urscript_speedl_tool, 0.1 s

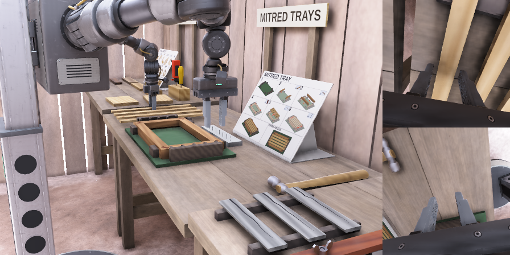R 65 247 976, 1 100 0, -94 0 -33, 32. L -202 399 1904, 0 100 0, 37 0 -93, 45. Base. Camera 434, 0 26 97, 100 0 0

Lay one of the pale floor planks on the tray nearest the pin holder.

speedl(in_tool([0.000, 0.000, 0.000, 0.00, 0.00, 0.00]), a=5) # right
rq_move(181) # right
speedl(in_tool([0.000, 0.000, 0.000, 0.00, 0.00, 0.00]), a=5) # left
rq_move(212) # left
set_base([0.000, 0.000, 0.00])
